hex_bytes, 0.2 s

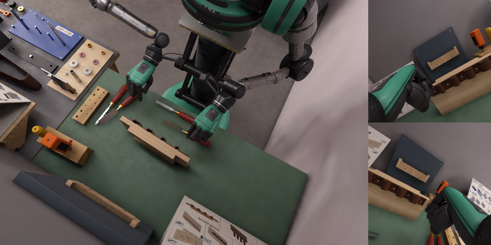R -139 751 358, -19 87 -46, -56 -48 -68, 0, tips 21 44 80, 17 48 125, 6 44 74, -10 40 66, -22 39 60. L 45 738 208, -45 81 -39, 44 58 69, 0, tips 21 -44 80, 17 -48 124, 6 -44 75, -10 -40 66, -22 -39 60. Base. Camera 1732, 3 94 33, 100 -4 0

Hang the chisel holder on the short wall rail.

8CF8F484472C8CB6D4FFF800800800800800800800800800800800800800800800800800800800800800FFF800800800800800800800800800800800800800800800800800800
